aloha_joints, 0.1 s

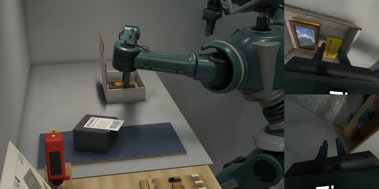R joints 112 58 -92 93 -82 98 -153, 494 -325 962, 15 2 -99, -13 99 0, 26. L joints 103 50 -98 102 92 -93 104, 477 257 863, 7 11 -99, -80 59 1, 41. Torso joints 243. Base. Camera -777 1421 1505, 65 -66 -38, -71 -70 -1
[1.798, 0.878, -1.708, 1.776, 1.598, -1.621, 1.820, 0.37, 1.949, 1.017, -1.614, 1.618, -1.425, 1.706, -2.663, 0.24, 0.243, 0.000, 0.000, 0.000]

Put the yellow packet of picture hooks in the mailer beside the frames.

[1.716, 0.888, -1.722, 1.789, 1.526, -1.549, 1.834, 0.35, 1.948, 1.019, -1.614, 1.619, -1.425, 1.705, -2.664, 0.24, 0.244, 0.000, 0.000, 0.000]
